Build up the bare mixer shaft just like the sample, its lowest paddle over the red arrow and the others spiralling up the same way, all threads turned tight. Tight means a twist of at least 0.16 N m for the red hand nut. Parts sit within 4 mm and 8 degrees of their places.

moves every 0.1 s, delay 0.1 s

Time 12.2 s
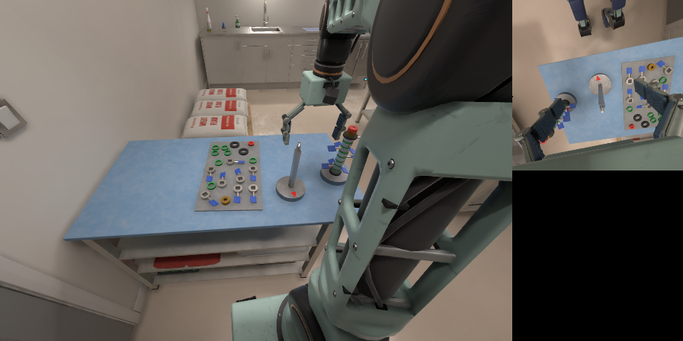C545 R540581361500600500401500485138e529501275

hold
B500501500
B502505500
B503510500
B505514500
B506518500
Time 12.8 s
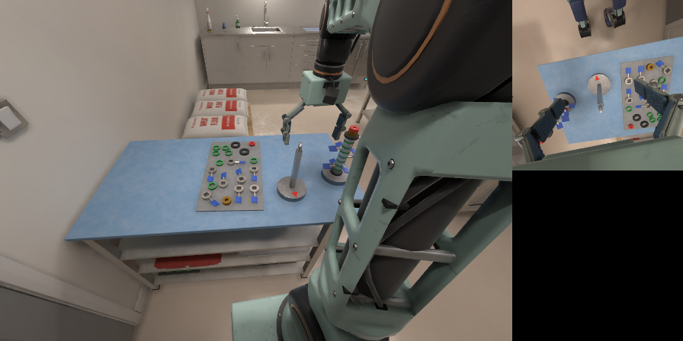C545 R540581361500600500401499485138e529501275

B507522500
B508527500
B510530500
B511532500
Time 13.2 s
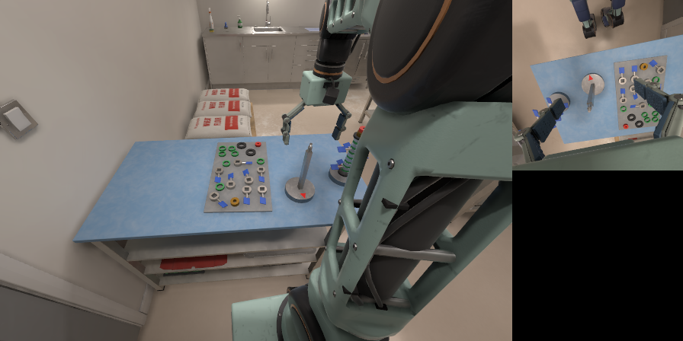C545 R540581361500600500401499485138e529501275

B511533500
B511536500
B512537500
B512536500
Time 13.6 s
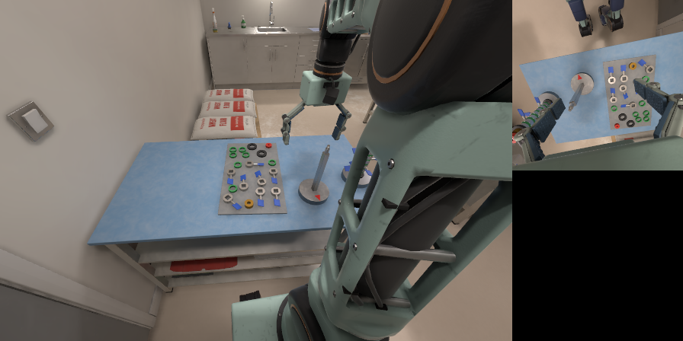C545 R540581361500600500401499485138e527501275

B512536500
B512536500
B511534500
B510532500
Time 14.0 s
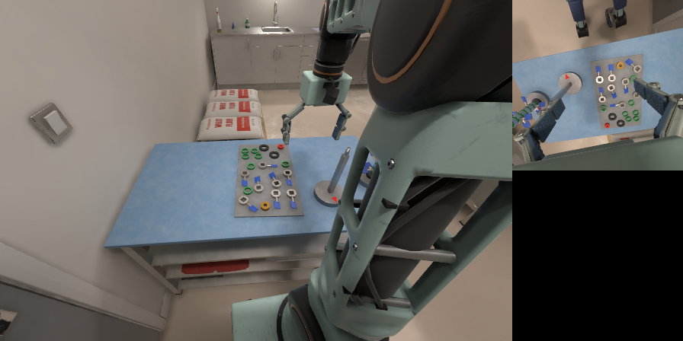C545 R540581361500600500401500485138e529501275

B510530500
B509526500
B507523500
B506519500
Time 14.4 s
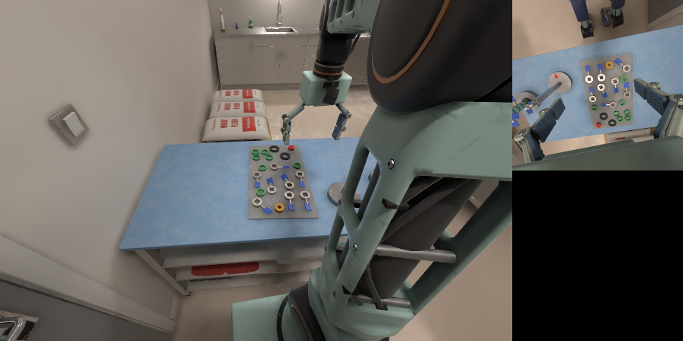C545 R540581361500600500401500485138e529501275

B505515500
B504510500
B502506500
hold
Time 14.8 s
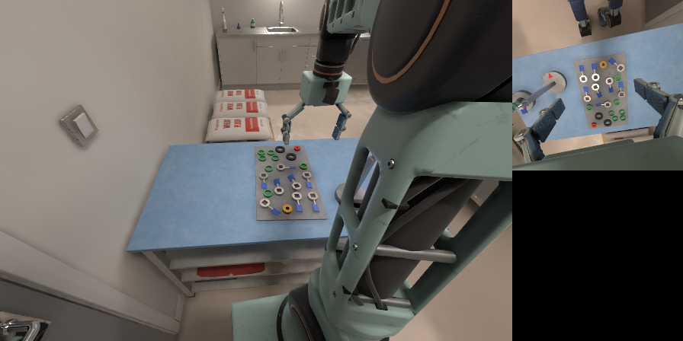C545 R540581361500600500401500485138e529501275

hold
hold
hold
hold
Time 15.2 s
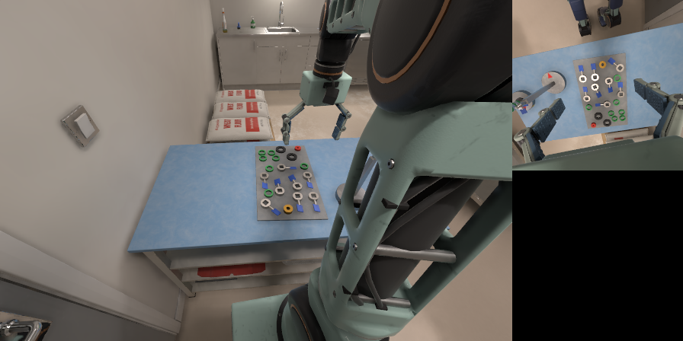C545 R540581361500600500401500485138e529501275

R501505505501500500460
R502512512503500500460
R503522522505500501460
R504530531508500501460
